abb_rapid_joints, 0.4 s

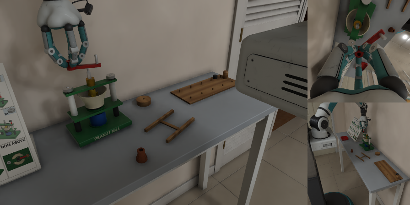R joints -33 44 81 0 55 -118, 590 343 1110, 0 0 -100, -87 49 0, 18, tips 0 -16 147, 15 -5 146, 10 14 146, -11 14 146, -17 -6 146. Torso joints 863. Base. Camera -6 458 1288, 74 -46 -49, -55 -83 -4
MoveAbsJ [-32.8,43.6,80.7,0.1,55.5,-117.8], vmax, fine, tool0;
g_MoveTo 18.2;
Set_thumb [0.0,-15.9,146.7];
Set_index [15.4,-4.9,146.3];
Set_middle [9.6,14.2,146.4];
Set_ring [-11.0,14.5,146.2];
Set_little [-16.7,-5.7,146.4];
Set_torso [863.1];
Set_base [0.0,0.0,0.0];

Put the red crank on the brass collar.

MoveAbsJ [-28.2,42.9,80.7,-0.5,56.4,-146.8], vmax, fine, tool0;
g_MoveTo 3.3;
Set_thumb [0.0,-2.1,139.0];
Set_index [-1.1,0.4,136.2];
Set_middle [-1.7,-0.1,136.4];
Set_ring [-2.5,-2.2,136.1];
Set_little [2.2,-1.1,135.4];
Set_base [0.0,0.1,0.0];
